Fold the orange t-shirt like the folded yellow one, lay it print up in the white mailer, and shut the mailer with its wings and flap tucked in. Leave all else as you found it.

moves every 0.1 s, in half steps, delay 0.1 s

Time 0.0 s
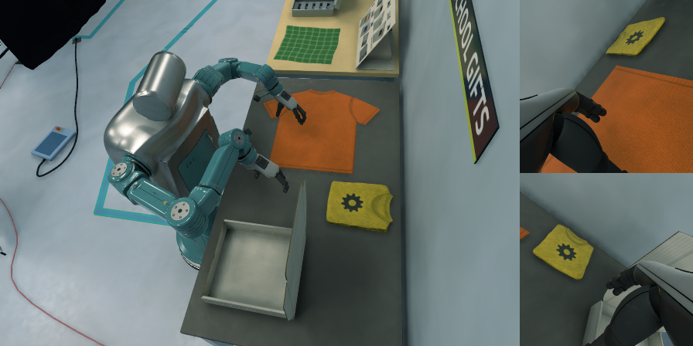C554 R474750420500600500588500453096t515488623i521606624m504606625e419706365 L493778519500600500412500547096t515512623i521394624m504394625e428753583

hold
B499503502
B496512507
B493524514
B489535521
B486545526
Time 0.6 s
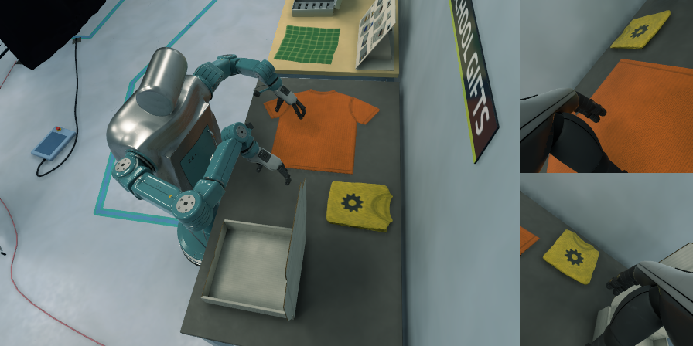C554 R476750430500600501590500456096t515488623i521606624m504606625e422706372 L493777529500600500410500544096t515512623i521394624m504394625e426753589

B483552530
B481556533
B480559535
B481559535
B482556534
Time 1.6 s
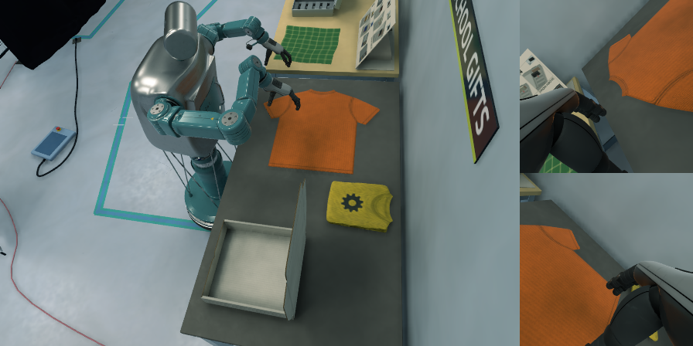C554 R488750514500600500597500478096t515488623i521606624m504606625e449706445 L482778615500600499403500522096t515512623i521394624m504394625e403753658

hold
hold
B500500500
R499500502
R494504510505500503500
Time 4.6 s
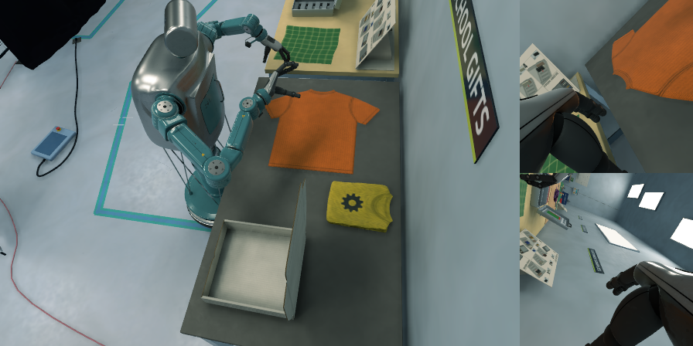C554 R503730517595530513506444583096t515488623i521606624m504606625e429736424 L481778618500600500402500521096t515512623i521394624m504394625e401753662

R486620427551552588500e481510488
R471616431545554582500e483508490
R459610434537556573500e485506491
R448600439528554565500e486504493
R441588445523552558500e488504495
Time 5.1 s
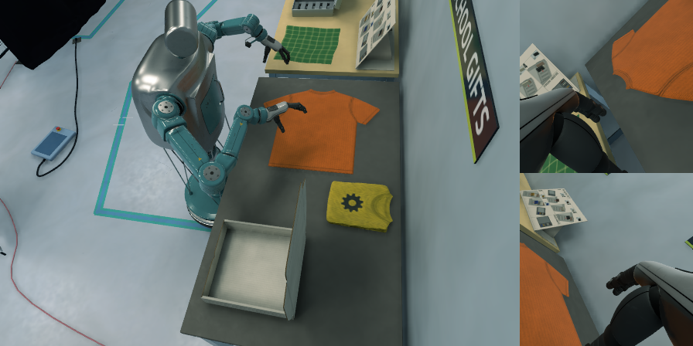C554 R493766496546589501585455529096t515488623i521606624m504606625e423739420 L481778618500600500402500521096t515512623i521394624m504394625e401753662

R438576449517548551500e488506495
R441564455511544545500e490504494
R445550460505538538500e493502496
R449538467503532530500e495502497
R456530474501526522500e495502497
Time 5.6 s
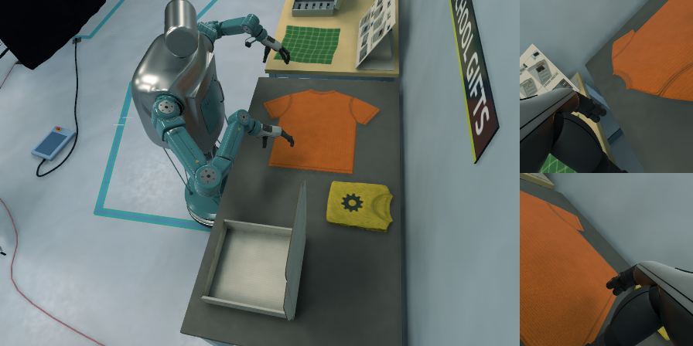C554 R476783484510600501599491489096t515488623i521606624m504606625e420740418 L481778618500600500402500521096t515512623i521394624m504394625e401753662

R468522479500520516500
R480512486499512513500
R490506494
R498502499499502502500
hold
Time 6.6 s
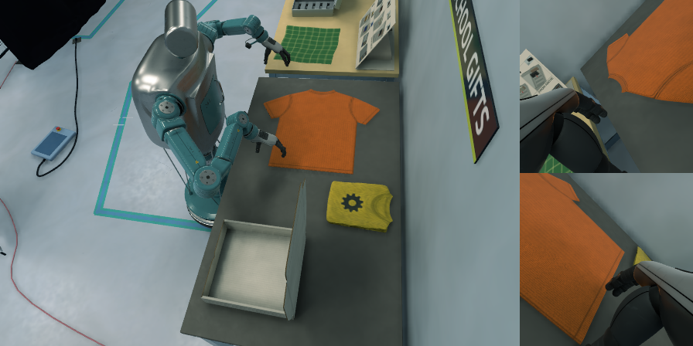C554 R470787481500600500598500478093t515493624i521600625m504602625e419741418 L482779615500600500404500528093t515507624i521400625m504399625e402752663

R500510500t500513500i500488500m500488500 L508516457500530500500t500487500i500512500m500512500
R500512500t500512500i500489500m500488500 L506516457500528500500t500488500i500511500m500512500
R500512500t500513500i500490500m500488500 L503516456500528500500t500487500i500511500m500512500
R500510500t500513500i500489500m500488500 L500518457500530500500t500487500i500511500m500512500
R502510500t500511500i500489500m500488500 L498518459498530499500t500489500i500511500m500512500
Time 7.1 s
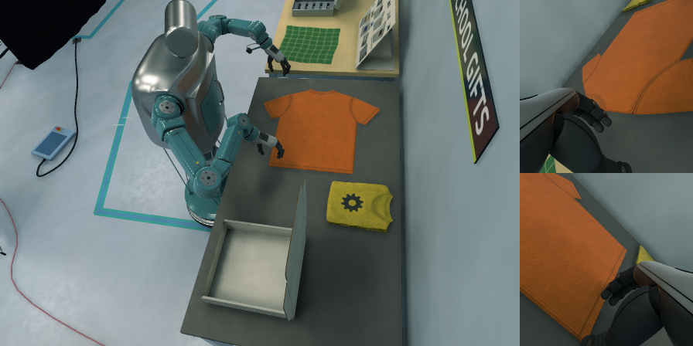C554 R470790481500600500598500478049t515516625i521579626m504580625e419743418 L483784602499600501416499555048t515484625i521422626m504420625e413747666

R500510500t500502500i500497500m500499500 L496516460498528499500t500498500i500503500m500501500
R498510500t501513498i500491498m500496499 L494516458500528500500t501488498i500509498m500504499
R500510500t500502500i500498500m500497500 L491518457500530500500t500498500i500502500m500503500
R502512500t500506499i500494499m500496499 L489520455498530500500t500494499i500506499m500504499
R500512502t501513497i500490498m500493499 L485520454498528500500t501487497i500510498m500507499
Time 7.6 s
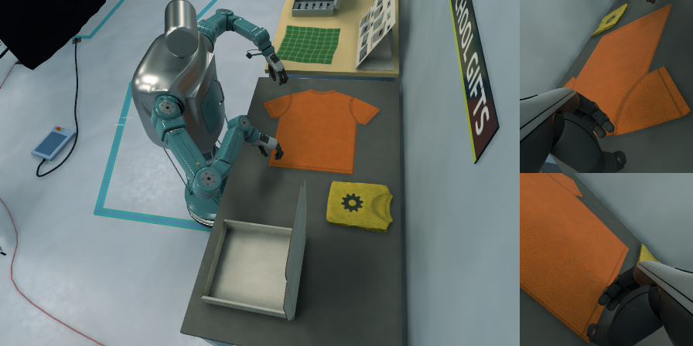C554 R470793481500600500598500478031t516525624i521570625m504572625e418744419 L482788592500600501432500574031t516475624i521430625m504428625e420742666

R500510500t500497500i500502500m500499500 L479520456500528500500t500503500i500498500m500501500
R500510500t499493501m500501501 L475522457500528500500m500499501
R500512500 L470522456498530500500t499509502
R500510500 L469520456498530500500
R500508500 L468518463500526500500
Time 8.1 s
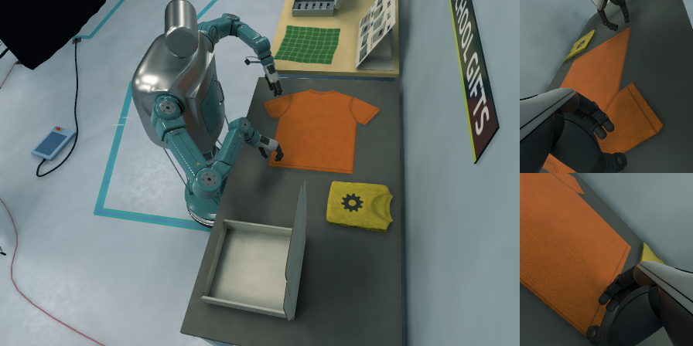C554 R470796482500600500598500478033t515523624i521571625m504571625e418745419 L475794580500600500455500589033t515477624i521429625m504429625e426748663

R500508500 L470516468500522500500
R500506500 L476512477500516500500
R500504500 L484508485500512500500
L492506492
L497502497
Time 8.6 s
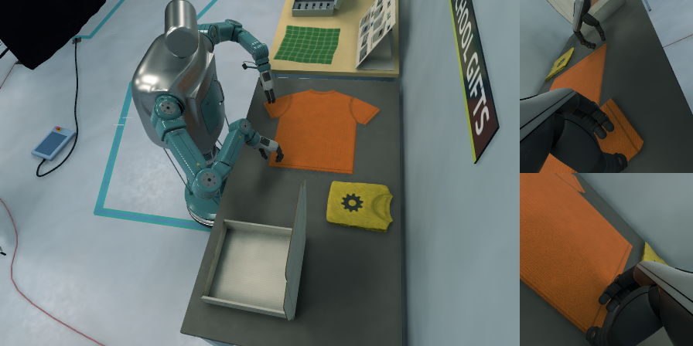C554 R471797482500600500598500478034t515522624i521571625m504571625e417746419 L469797574500600501470500595034t515478625i521429625m504429625e428754659

hold
hold
R500504500 L500504502
R500510500 L500510502
R498516500 L500516502
R498520500 L500520502
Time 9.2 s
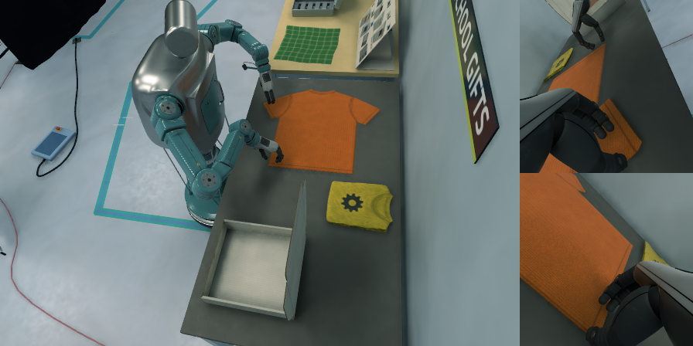C554 R471798482500600500598500478034t515522624i521571625m504571625e417747419 L469798574500600501470500595034t515478625i521429625m504429625e427754659

R500518500 L499520502
R502514500e500498500 L498516500
R500512500 L500512500
R500508500 L500508500
hold
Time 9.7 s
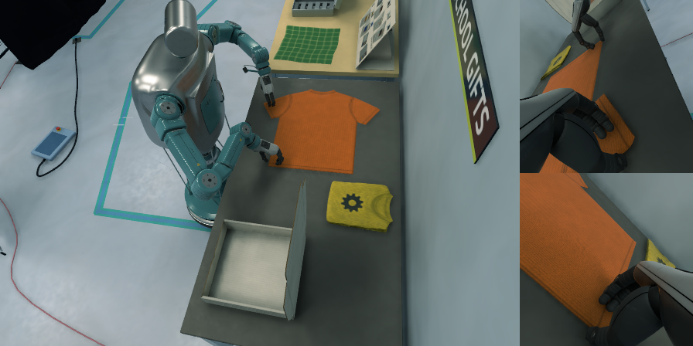C554 R470803481500600500598500478034t515522624i521571625m504571625e416748420 L469803574500600500470500595034t515478625i521429625m504429625e426755658

R500504500
Lm500499500
Li500500501
Rt500503500i500498500m500498500 Lt500496500i500501501m500502501
R502502500500498500500t500505500i500496500m500495500 L502502500498500500500t500494500i500504500m500504500
R504504499500498498500 L501504498496500501500i500506500m500505500
R506504499499500496500t500504500i500496500m500496500 L501504496496500499500t500495500i500506500m500505500
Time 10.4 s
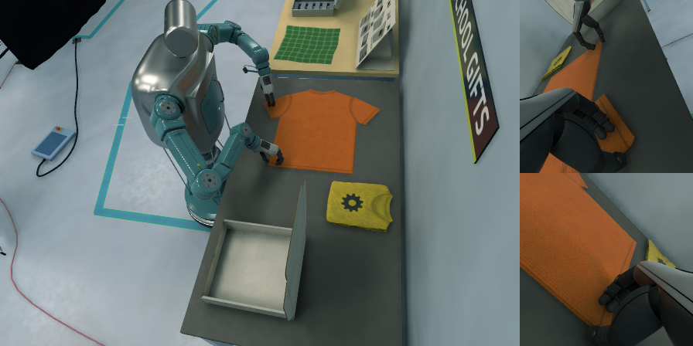C554 R471803481501600500598499479030t515525624i521570625m504569625e416748420 L469803574500600499470501595029t515475625i521431626m504431625e426755658

R504504499499502496500t500503500i500497500m500496500 L501504496t500495500i500505500m500505500
R506504499t500503500i500497500m500496500 L503504495i500506500m500505500
R506504499t500504500i500497500m500496500 L502504493500500500500t500495500i500506500m500505500
R508504498t500504500i500497500m500496500 L503504495t500495500i500506500m500505500
R508504498t500504500i500497500m500496500 L503504495t500495500i500506500m500505500
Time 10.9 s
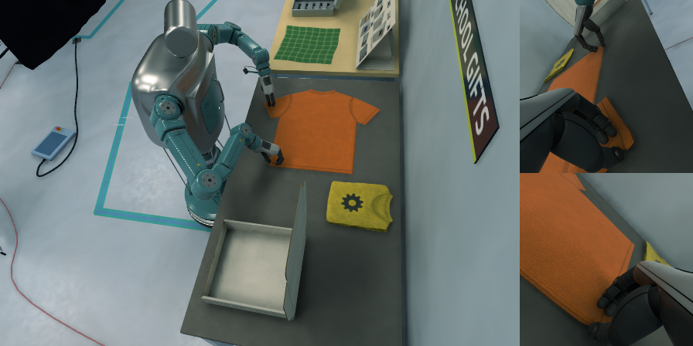C554 R472803481503600499598497479019t515529624i521564625m504562625e416748420 L469803572501600497470503595014t515468625i521440626m504439625e425757658

R508504498t500505500i500497501m500496501 L503504495t500494500i500506500m500505500
R508504498t500505500i500497501m500496501 L503504495t500494500i500507500m500505500
Rt500505500i500496500m500495500 Lt500494500i500507499m500505500
Rt500505500i500495500m500495500 L500506500t500493499i500507498m500505500
Rt500505500i500495500m500495500 Lt500492499m500506500
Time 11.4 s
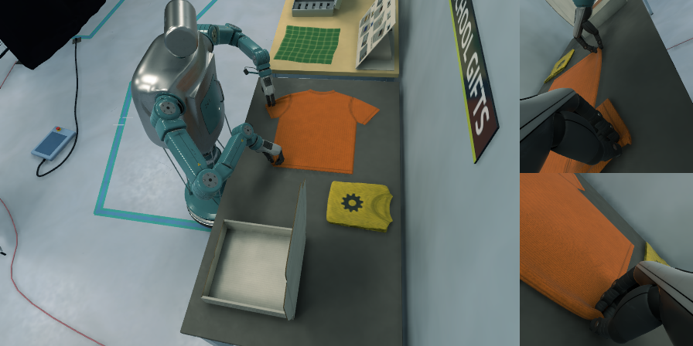C554 R474803481503600499598497479007t515534625i521558625m504555625e417748420 L470803571501600497470504595001t515462625i521448626m504446626e426758656

Rt500506500i500495500m500495500 Lt500496499i500503499m500506500
Rt500506500i500495500m500495500 Lt501489497i499506498m500503499
Rt500508499i500494499m500495500 Lt502476491i498515494m501506496
Rt500505498m500499499 Lt504465484i497522490m501509494
Rt501518494i499489496m500495497 Lt505467483i497521489m501511494
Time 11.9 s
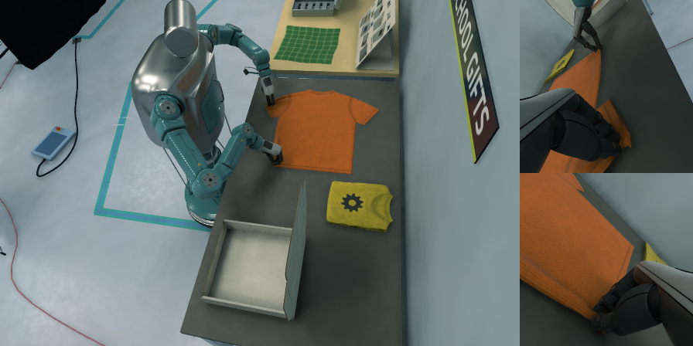C554 R474803481504600499598496479000t515537626i521553626m504550626e417748420 L470803571501600497470503595000t514456624i522453625m505451625e426758656

Rt503530488i498482492m501490495 Lt506470484m500510494
Rt504538482i497476488m501487493 Li497518490
hold
hold
hold
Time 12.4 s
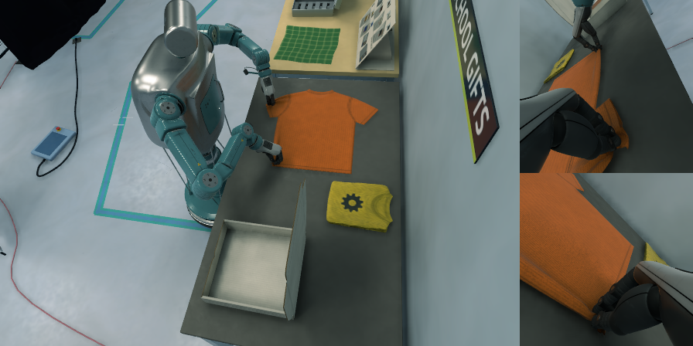C554 R474803481503600499598496479000t515539625i522551626m506549626e417748420 L470803571501600497470503595000t512453623i521455624m504450625e426758656

hold
R500502498500500502500 L502494500500496502500
R500496498501500504500 L502482500502490501500
R502490500501500506500 L503466497504484501500
R504484499502500508500 L507456494504480501500
R506482499502500510500 L511454493505478503500
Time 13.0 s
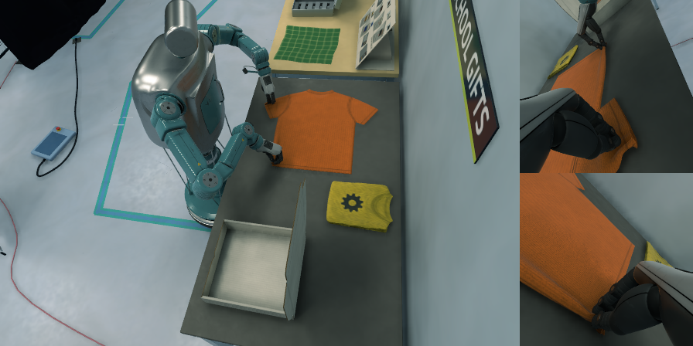C554 R474802481501600500598499479000t515539625i522551626m506550626e417747420 L470799570501600499463502593000t513452623i521454624m504450625e427758656

R508482498502500510500 L515456492505478503500
R510484498502500508500 L519458493505478503500
R510486498502500508500 L523460492505478503500t502505501i500495501m500499500
R512486497502500510500 L529462491505478503500
R512488497502500510500 L530464488505480503500t504489496i499506497m500505497
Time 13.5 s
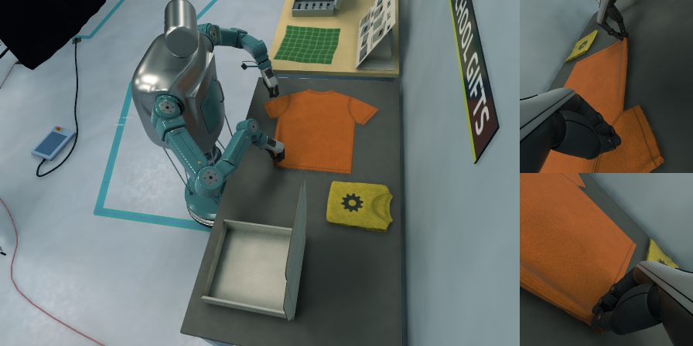C554 R476797481493600502597507479000t515539625i522551626m506549626e420744420 L474787569498600503445497584000t512453623i521453625m504449626e435761650

R512488497502500508500 L533466490505480503500t505477489i498515493m500509495
R514488497502500508500 L534470489502480501500t503485494i499510496m500506497
R512490497502500508500 L534474489502482501500t503498498i501502499m501502499
R510494500501500506500 L531480490503484503500t502504500i501497501m501500500
R510494498501500504500 L523486494502488501500t501503500i500498501
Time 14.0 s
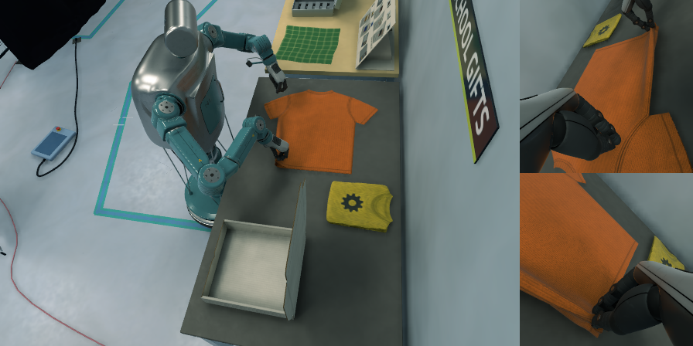C554 R478794480485599504596516479000t515539625i522551626m506549626e422742421 L483779566495600505431492572000t512452622i522453624m502449625e447763641

R508496498 L516492496502492501500t501501500
R502498500500500502500 L508496498
R500500500
Li501499500
Lt501501500
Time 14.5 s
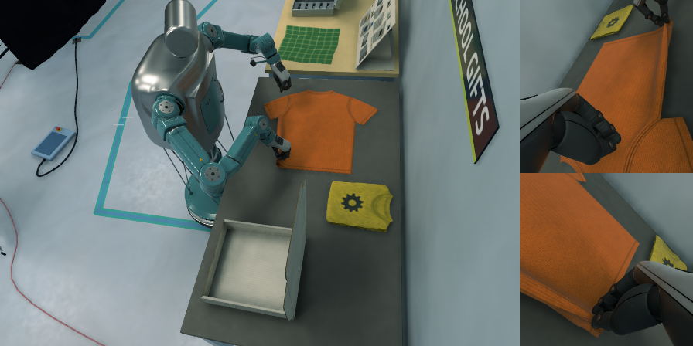C554 R480793480482598504596518479000t515539625i522551626m506550626e424741421 L487777565493600507427490567000t512454622i523451625m503449625e451762637

hold
Lt500501500
L494506501500504498500t500509501i501493502m499493501
L486514501498510499500t500523502i501480503m498480502
L476522504495516497500t501529502i501475502m500475501
L473526507495520497500t501524500i500480500m501483499
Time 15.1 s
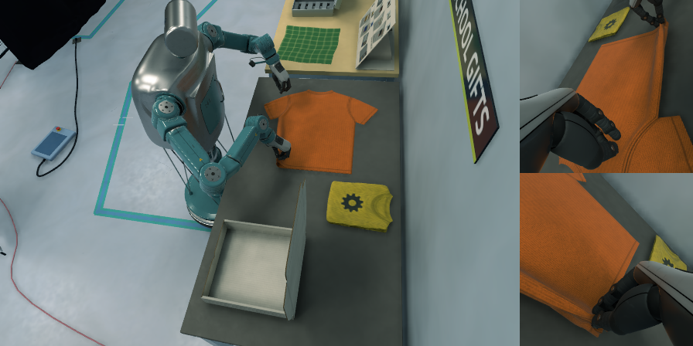C554 R480793480482598504596518479000t515539625i522551626m506550626e424741421 L485778565494600506429491570008t513464623i524442627m502440627e449763639

L471528507497522497500t501513500i498487498m502489499
L472528505495522497500
L474530504495524497500i498497499
L476528504495524497500t501499500
L481526505495524497500m500500499
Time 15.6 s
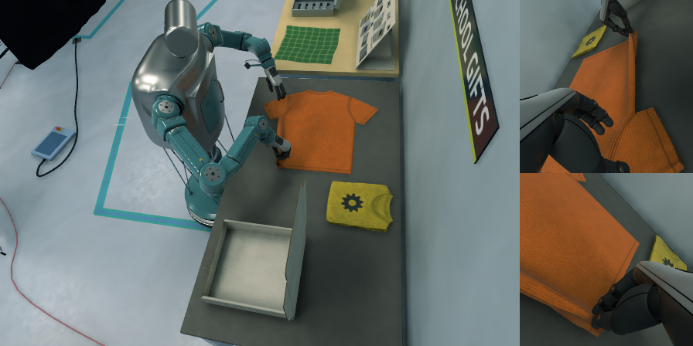C554 R480793480482598504596518479000t515539625i522551626m506549626e424741421 L478785567498600503444496583052t514487624i523420626m503420626e439762647

L484526504495522497500i499501499m501501499
L486530503498520499500e478502512
L486536501498518500500
L488538501498518500500
L490538500498516499500
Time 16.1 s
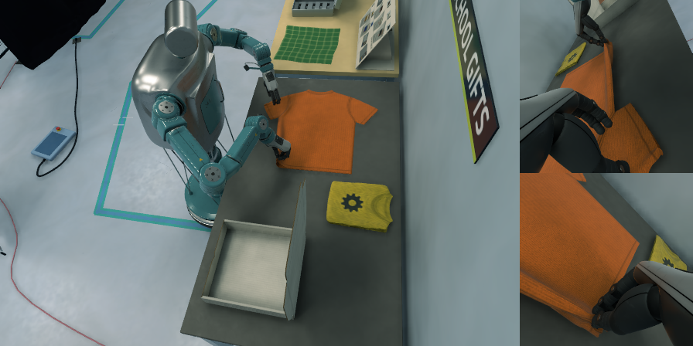C554 R480793480482598504596518479000t515539625i522551626m506550626e424741421 L473794567500600499463500593050t515486624i521421625m504421625e432761652

L494536501498512499500
L498532500
L500524500
L500516500
L500508500
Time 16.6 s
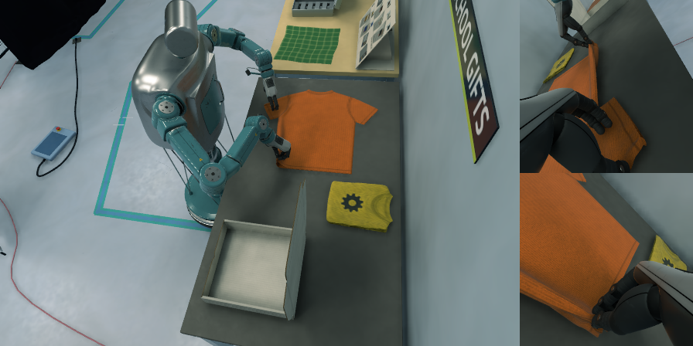C554 R480793480482598504596518479000t515539625i522551626m506550626e424741421 L472802567500600498470502595050t515486624i521421625m504421625e429762652

hold
hold
L501502498t501496500i500503500m500503500
L503502495t501495500i500505500m500505500
L502502493
L502502491t500496500i500504500m500504500
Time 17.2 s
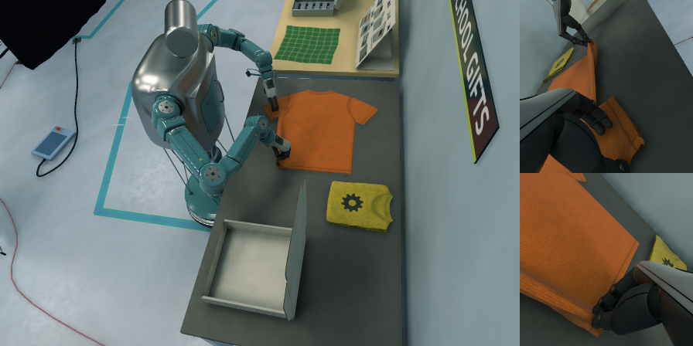C554 R480793480482598504596518479000t515539625i522551626m506550626e424741421 L473803567501600498470502595045t515484624i521424625m504424625e429763652

L502502491i500504500m500504500
L502502493t500497500i500504500m500504500
L502502493t500497501i500503501m500504501
L502502493t500497501i500503501m500504501
L502502491t500496500i500504500m500504500
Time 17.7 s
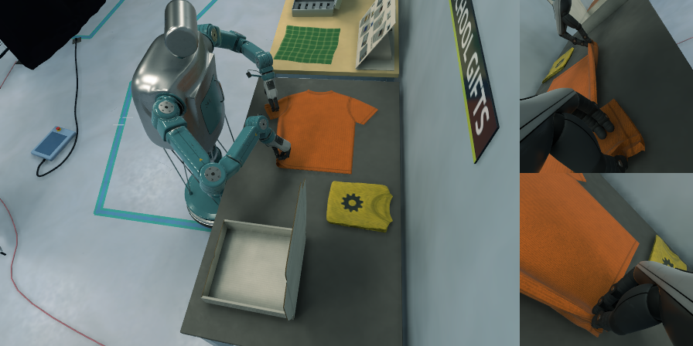C554 R480793480482598504596518479000t515539625i522551626m506550626e424741421 L473803565501600498470502595033t515479624i521431625m504431625e431765649

L502502491t500494500i500506500m500505500
L502502493t500494500i500505500m500505500
L502502493t500495500i500505500m500505500
L502502493t500495500i500505500m500505500
L502502493t500495500i500505500m500505500
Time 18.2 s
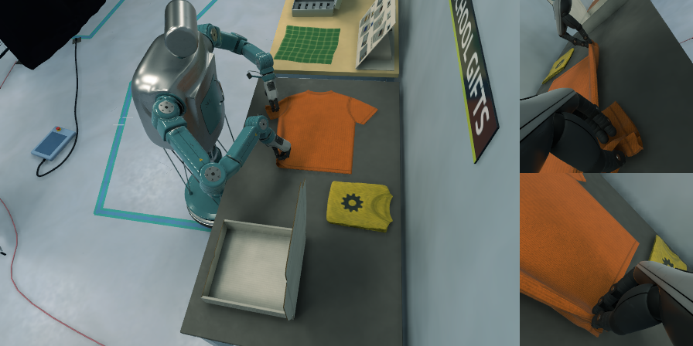C554 R480793480482598504596518479000t515539625i522551626m506550626e424741421 L474803563501600498470502595018t515472625i521439625m505439625e432767647

L502502493t500495500i500505500m500505500
L502504493t500494500i500505500m500505500
Lt500494500i500505500m500505500
L501502498t500494500i500505500m500505500
Lt500494500i500505500m500505500
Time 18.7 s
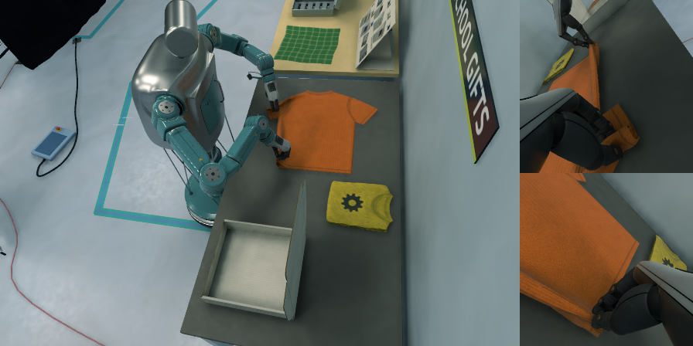C554 R480793480482598504596518479000t515539625i522551626m506550626e424741421 L474803561501600498470502595003t515465625i521447626m505447625e433767646

L500504500t500493500i500506499m500505500
Lt500494498i500504499m500502499
Lt501488496i499507497m500504498
Lt501483494i499511496m500506497
Lt502480493i499512495m500507497
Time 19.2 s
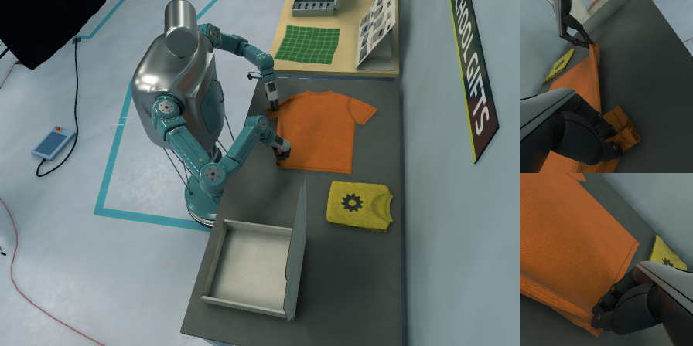C554 R480793480482598504596518479000t515539625i522551626m506550626e424741421 L474803561501600498470502595000t515464626i521449626m504449626e433768646

hold
hold
L500498502502496501500
L502486501502490501500t501481494
L506474500502484501500
L508464500504480501500
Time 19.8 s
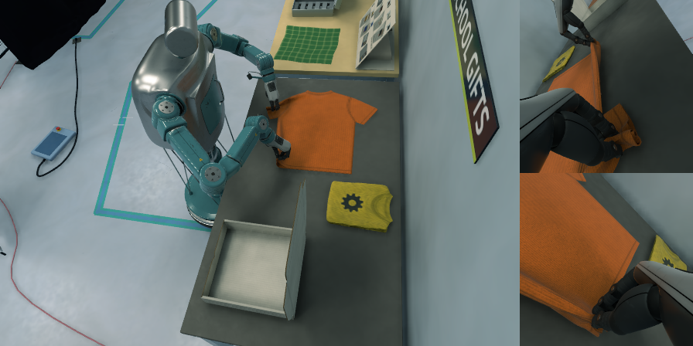C554 R480793480482598504596518479000t515539625i522551626m506550626e424741421 L475801561500600500465500594000t515464625i523449626m504450626e434768645

L512458499504476501500
L516458496505476503500
R502500500 L519462495505476503500
L524464496505476503500
R504498499500500502500 L528466495505476503500
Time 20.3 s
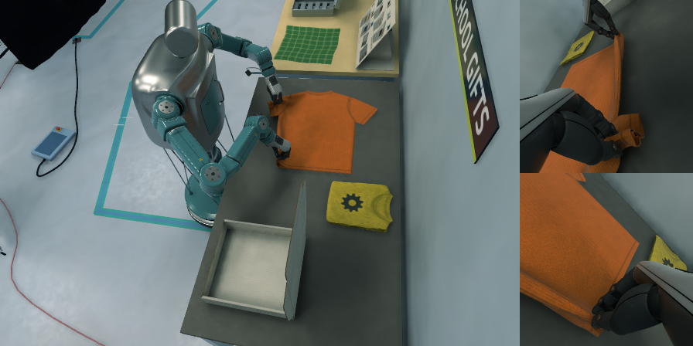C554 R480793479482598504596518479000t515539625i522551626m506550626e424741421 L479790561497600504446496584000t515463626i523449626m504450626e441769639

R504498499 L530468497505476503500
R506498499501498504500 L534472496505476503500
R506498500501498504500 L535474493505476503500
R510496500501500504500e509490502 L537476493505478503500
R510496498501500504500 L538480495505478503500
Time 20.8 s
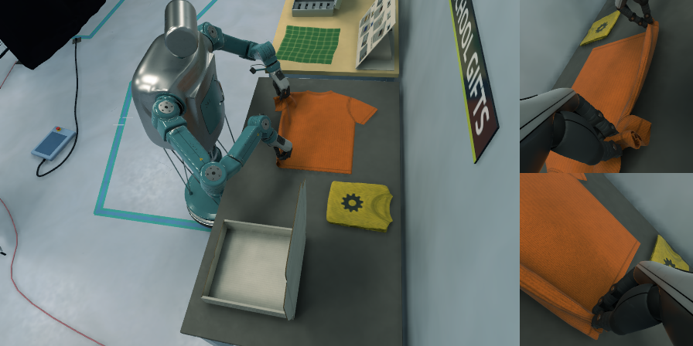C554 R481793479480598504596521480000t515539625i522551626m506550626e425741422 L486783560494600506430491571000t515463625i523449626m504450626e449768632

R512496497501500506500 L540484494503478503500
R514496497501500506500 L542486494503478503500
R514496497501500506500 L542488494503478503500
R514498497501500506500 L543492491503478503500
R516500496502500508500 L543496491503478503500
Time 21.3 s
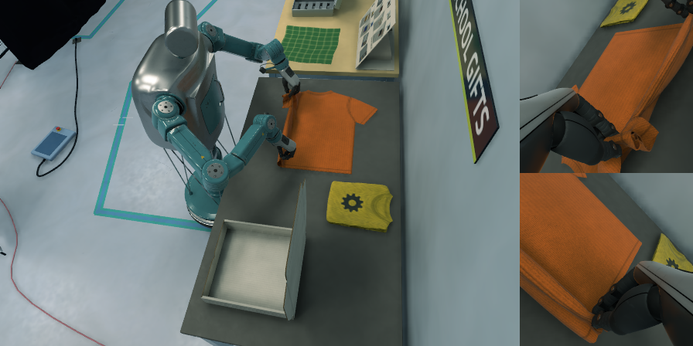C554 R484792479474596506594526480000t515540625i522551626m506550626e428739423 L498779558488599508417485553000t515463625i523449626m504450626e459766622

R516500496502500508500 L544498493503478503500
R516500496501500506500 L544500493503478503500
R516500498501500506500 L544502495503478503500
R518502498502500508500 L544504493501478504500
R519504495500500510500 L544508493501478504500
